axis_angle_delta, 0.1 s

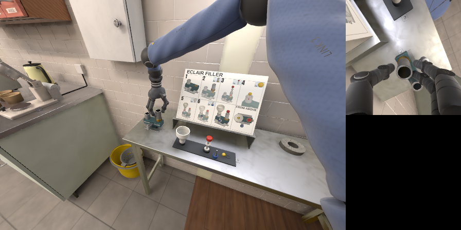R 785 175 137, 0 0 -100, -66 75 0, 43, tips 0 -33 177, 15 33 178, -15 32 178. Camera 145 8 563, 82 9 -57, 11 -99 0

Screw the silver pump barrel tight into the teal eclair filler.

position: 0.1 0.1 0.1; rotation: 0.00 -0.02 1.00 27.0; gripper: 4.4; thumb: 0.0 0.0 0.0; index: 0.0 0.0 0.0; middle: 0.0 0.0 0.0
